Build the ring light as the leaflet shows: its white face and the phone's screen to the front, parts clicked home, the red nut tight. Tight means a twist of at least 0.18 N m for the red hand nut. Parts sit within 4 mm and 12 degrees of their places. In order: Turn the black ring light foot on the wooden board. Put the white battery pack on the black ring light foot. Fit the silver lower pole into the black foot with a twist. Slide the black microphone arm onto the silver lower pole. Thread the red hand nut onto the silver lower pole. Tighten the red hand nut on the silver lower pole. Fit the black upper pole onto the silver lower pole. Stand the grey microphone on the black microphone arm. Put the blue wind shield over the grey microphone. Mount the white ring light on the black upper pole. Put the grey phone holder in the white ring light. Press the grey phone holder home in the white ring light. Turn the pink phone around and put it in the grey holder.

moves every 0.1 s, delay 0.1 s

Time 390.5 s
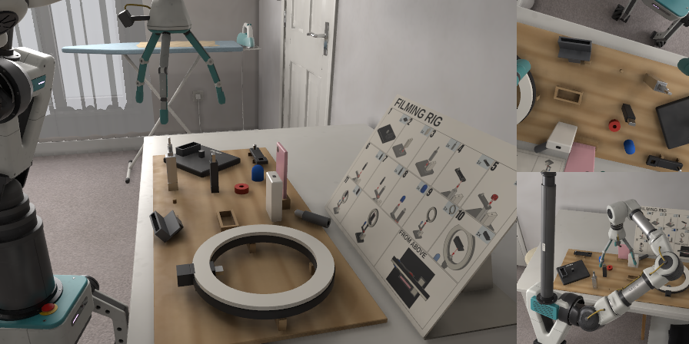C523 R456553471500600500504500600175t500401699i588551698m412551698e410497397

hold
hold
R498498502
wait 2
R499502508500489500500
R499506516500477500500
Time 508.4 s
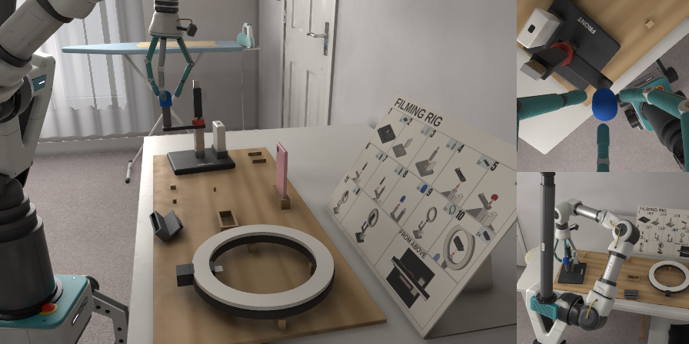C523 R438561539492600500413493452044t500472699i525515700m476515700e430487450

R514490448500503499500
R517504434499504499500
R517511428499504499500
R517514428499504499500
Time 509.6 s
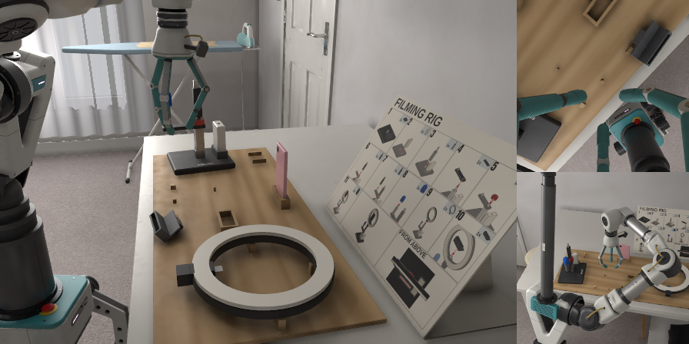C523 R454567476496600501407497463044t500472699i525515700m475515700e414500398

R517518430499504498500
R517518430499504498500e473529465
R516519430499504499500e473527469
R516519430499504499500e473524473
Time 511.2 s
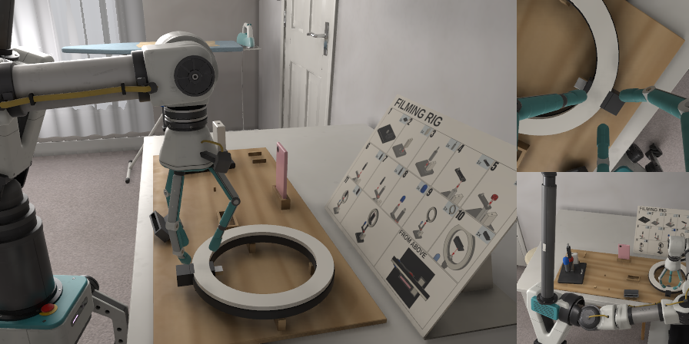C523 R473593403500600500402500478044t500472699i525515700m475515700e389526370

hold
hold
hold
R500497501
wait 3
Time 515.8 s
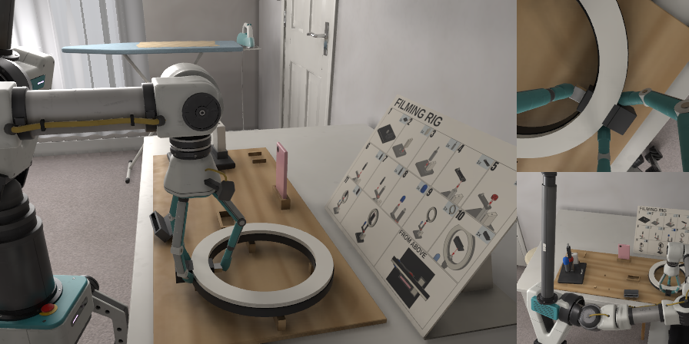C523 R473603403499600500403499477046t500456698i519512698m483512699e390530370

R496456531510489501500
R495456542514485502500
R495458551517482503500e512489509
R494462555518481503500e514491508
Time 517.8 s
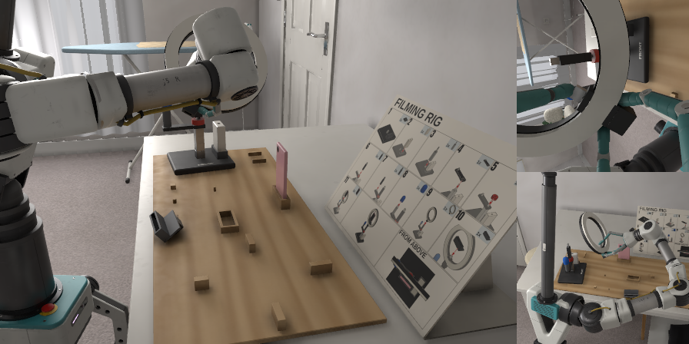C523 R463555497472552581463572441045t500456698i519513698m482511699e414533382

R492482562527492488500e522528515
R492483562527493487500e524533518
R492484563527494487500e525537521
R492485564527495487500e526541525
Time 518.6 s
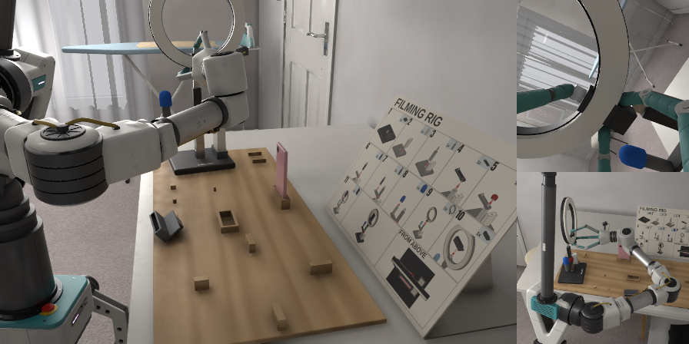C523 R458542539467508594495599490045t500457698i519513698m483512699e430554397

R497506518
R498503508
hold
hold
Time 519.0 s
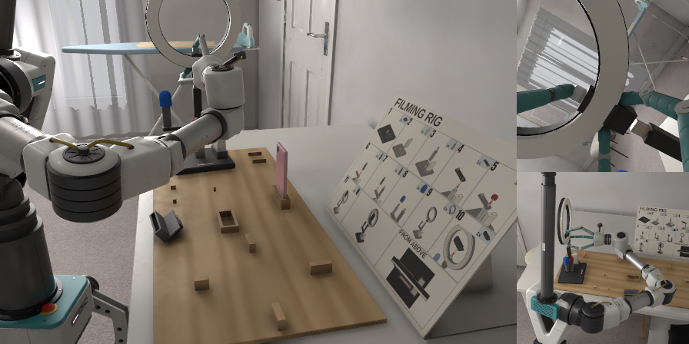C523 R457544545468500595500600500045t500457698i519513698m483512699e433564402

hold
hold
hold
R498499501
R498500501
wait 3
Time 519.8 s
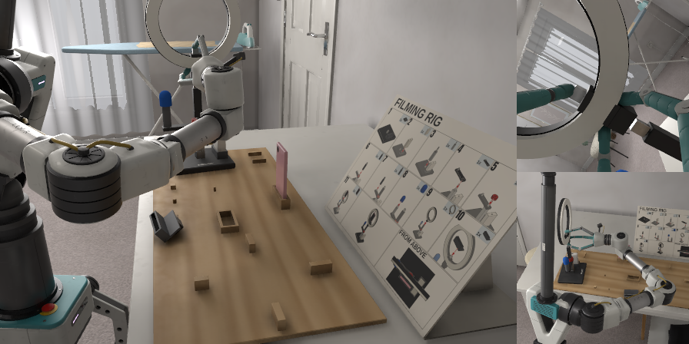C523 R457544545468500595500600500045t500457698i519513698m483512699e433564402

R498501501500499499500
R498503502499499499500i454473475
R498505502
R498505502
R498506501
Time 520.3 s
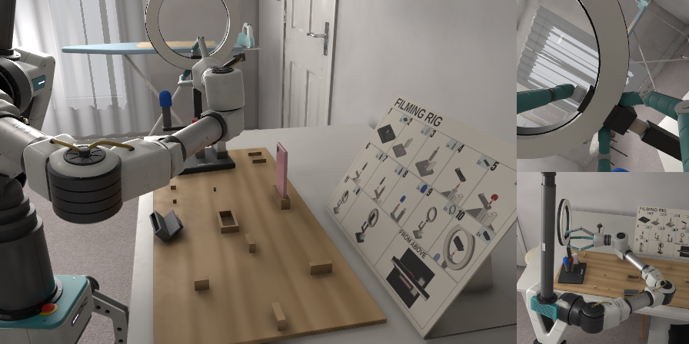C523 R457545545467500594501600500045t500457698i519513698m483512699e433564403

R499506501
R499504501
hold
hold
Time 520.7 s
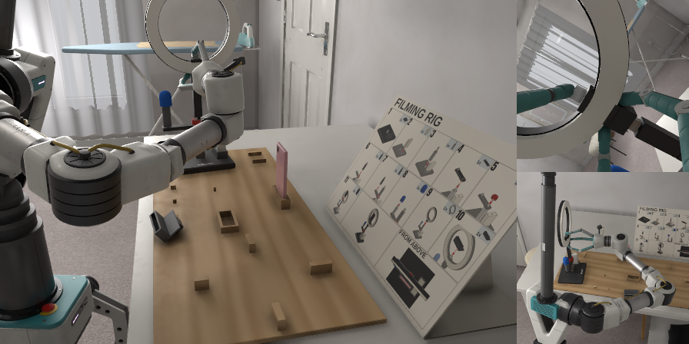C523 R457548545467501594501600500046t500457698i519513698m483512699e433566403

hold
R499505501
R499510501
R499515501
R499516501
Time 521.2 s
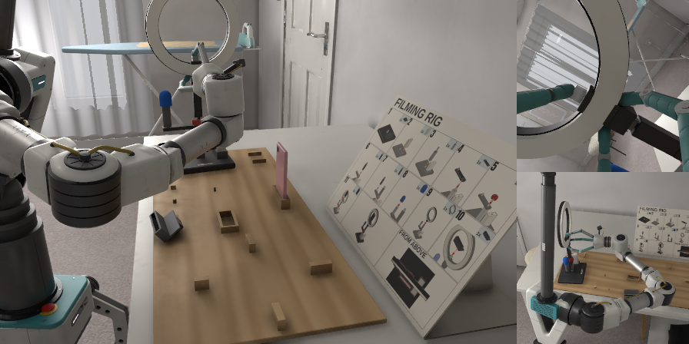C523 R457549545467501594501600500046t500457698i519513698m483512699e432567403

R499517501i453474475m547471473
R499521501e497509499
R500521501t500542490i453481476m546477474
R500520501t500546490i454479476m546478474
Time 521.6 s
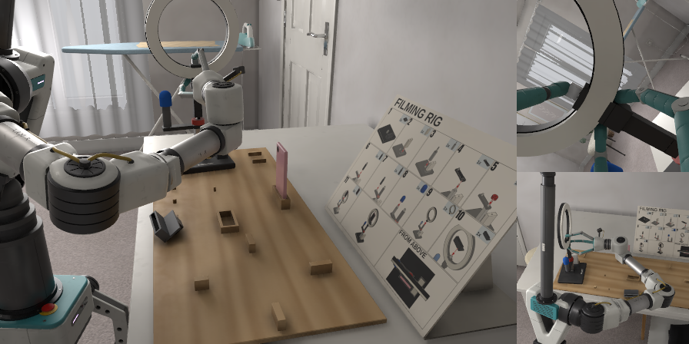C523 R456553545467500594501600501046t500449698i519505698m483505698e432569403

hold
hold
hold
R500513500
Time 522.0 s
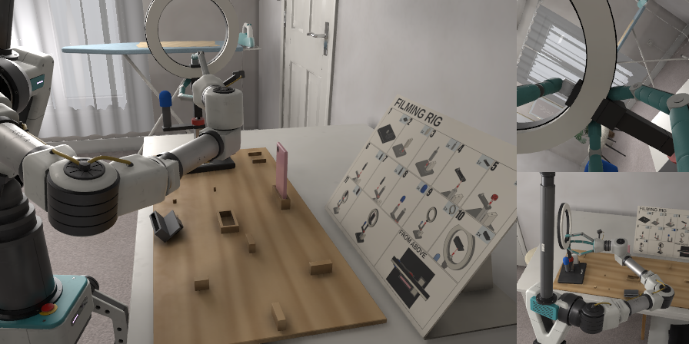C523 R456555545467499594501600501050t500442698i519498697m483498697e432570403

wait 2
R500503500
R500493500
R500487500
R500483500499500499500
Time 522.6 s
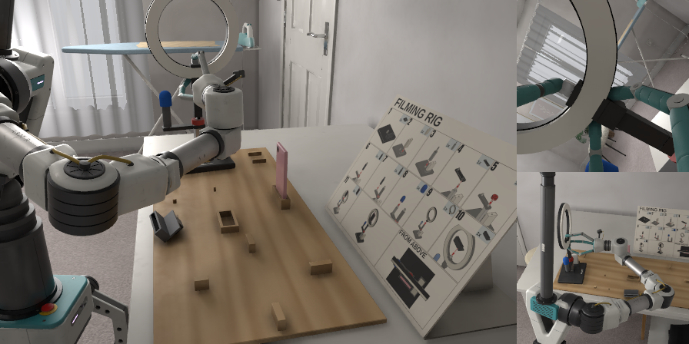C523 R456554545467500594500600501049t500444698i519500697m483500698e432570403

R499487500t500545491i456479476m545478474
hold
hold
hold
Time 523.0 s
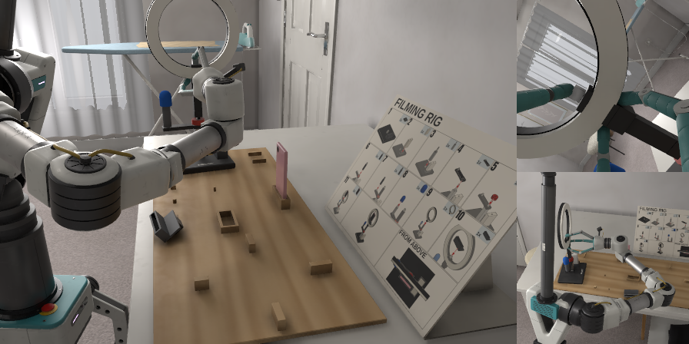C523 R457551545467501594501600499045t500456698i519512698m483511699e432567403

R499495501
hold
Rt500479500i507503500m490505500
Rt500474500i510505500m486507500
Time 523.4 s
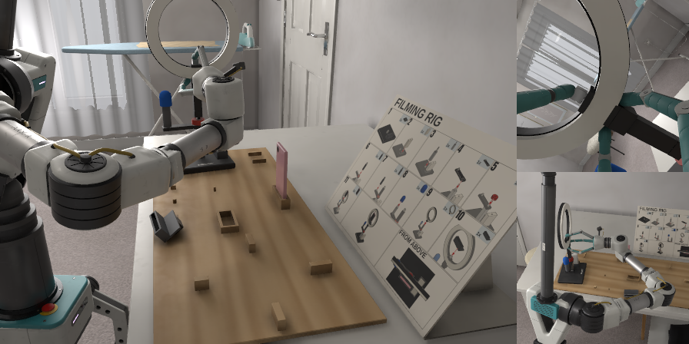C523 R457551545467501594501600499045t500458698i519514698m483513699e432567402

Ri513504500m486506499
Rt500493499i513499500m487502499
Rt500507500i506494500m499498500
Rt500510501i496490501m507496501
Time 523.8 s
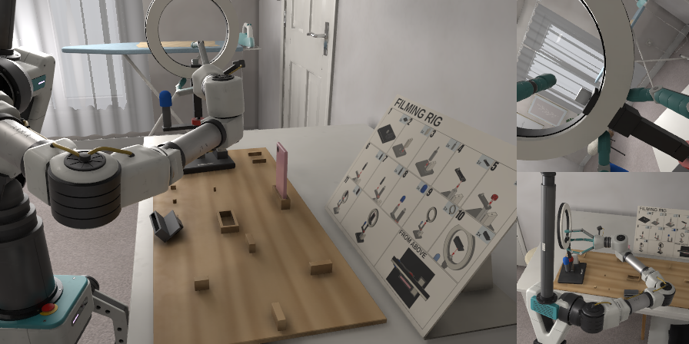C523 R457549545467501594501600500082t500433698i531519699m467520698e432567403

Ri488490501m510496501
Rt500503500
Rt500501500m507498500
Rm509497500
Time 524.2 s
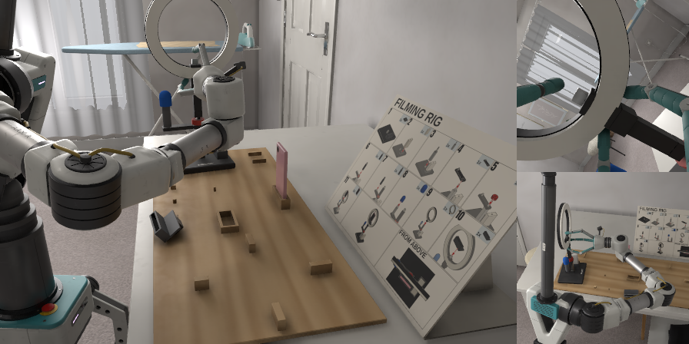C523 R457550545467501594501600500067t500443698i529515701m474517699e432567403

Rm509496499
Rm508495498
Rm506495497
Rm504494497
R498499501
R498502500
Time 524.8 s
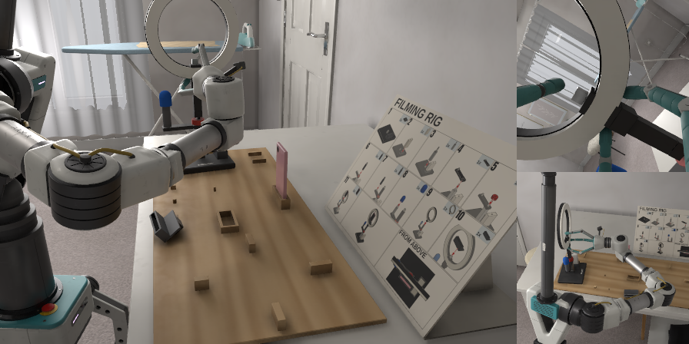C523 R457550545467501594501600500064t500443698i528514701m479516699e432567403

R499504498
R501504492
R505503483499500500500m496503502
R507503470497501498500m493506503e487492480
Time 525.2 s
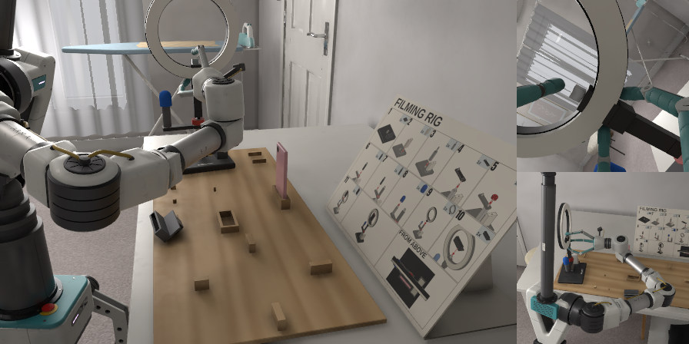C523 R457551544467501594501600500059t500443698i525512701m480512698e432568402

R507504458494502496500e481485472
R502508447489504493500m499500500e472475462
R496511441484505490500t500498501m501498499e464468457
R492514437479506488500t500497501m501497499
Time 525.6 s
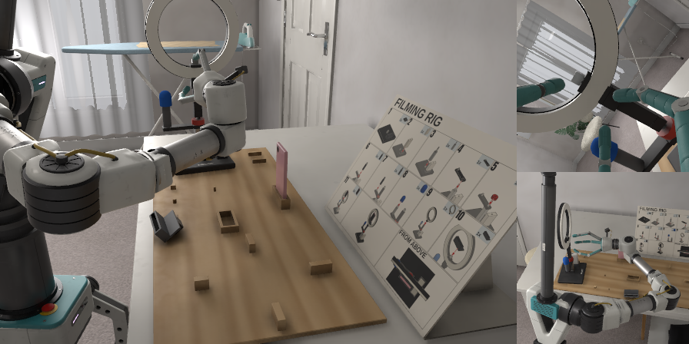C523 R459553532469507595505600494061t500443698i521508700m474518700e426563394

R490516437477506486500
R489517438476506486500t500499500
R488518440475506486500t500499500
R488518440475506486500
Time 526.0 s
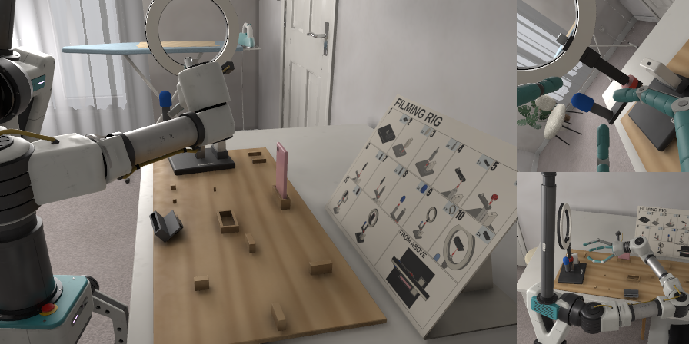C523 R457561510479533592518594470062t500440699i521508700m475515700e412552380

R487518441474506486500e456475476
R487519441474505486500
R487519442474505487500
R487519443473504487500
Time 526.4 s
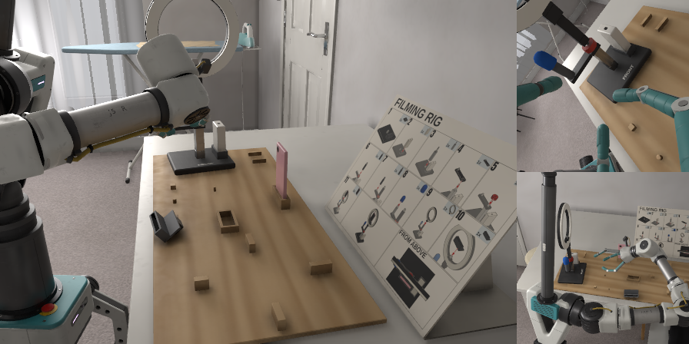C523 R454569489493560580529578444062t500440699i521508700m475515699e397544371

R487520443473504487500
R487521444473504487500
R487522444473504488500
R488523444473504488500
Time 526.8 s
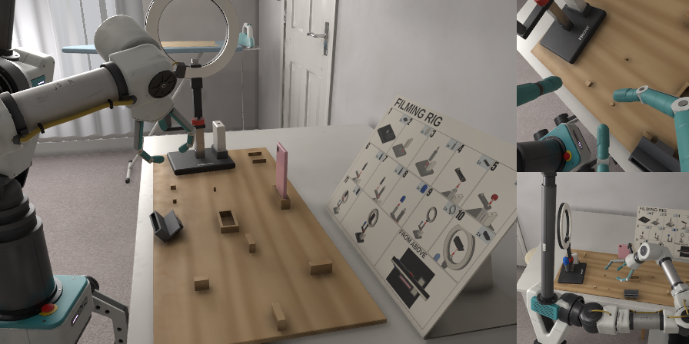C523 R451577469508581558535552422062t500440699i521508700m475515699e384541366

R489524445473503489500
R489526446473503490500
R491528450474503491500
R495529461479503493500
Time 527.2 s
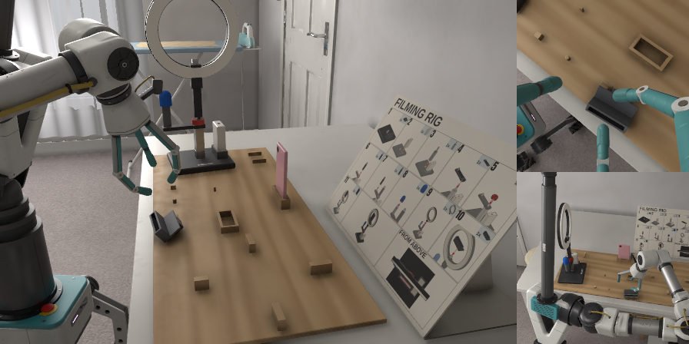C523 R449587448521592531537522410062t500440699i521508700m475515699e374542363

R498527474485502495500
R500519487491501497500
hold
hold
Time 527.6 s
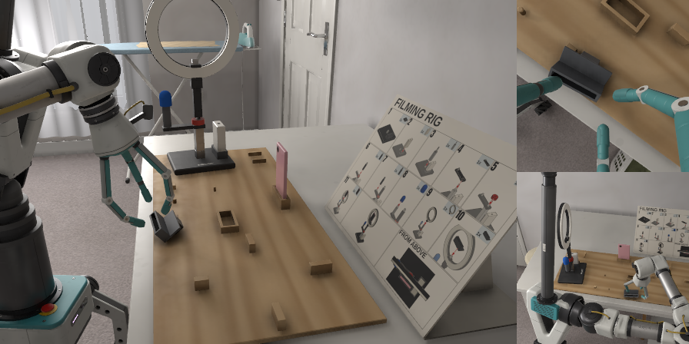C523 R448596436529595512535501406062t500440699i521508700m475515699e369544363

hold
hold
Rt500487501i488497500m512493501
R499499501t500490502
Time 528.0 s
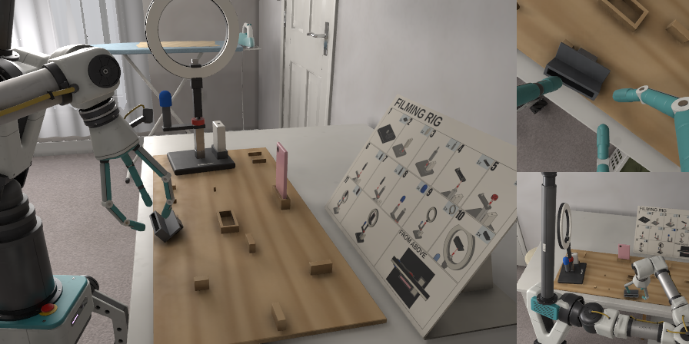C523 R448597435529595511535500406062t500439700i520508700m476514700e369544363

Rt500491501m513492500
Rt500491501
Rt500490500m503498499
Rt500490500
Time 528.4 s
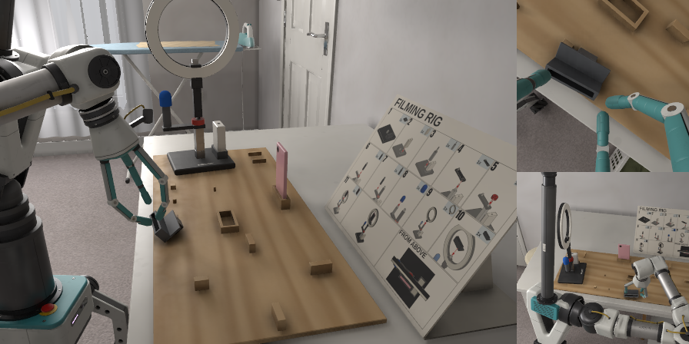C523 R448597435529595511535500406054t500422701i509505700m490506700e369544363

Rt500489499
Rt500489499
Rt500489498
hold
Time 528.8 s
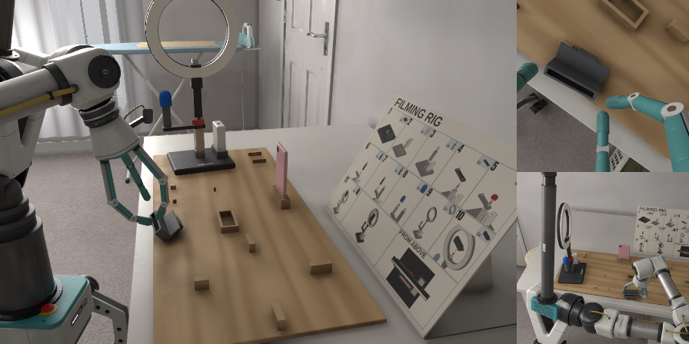C523 R448597435529595511535500406063t500408700i509505700m490506699e369544363

hold
hold
R502509503
R505519505499500501500
R507527506
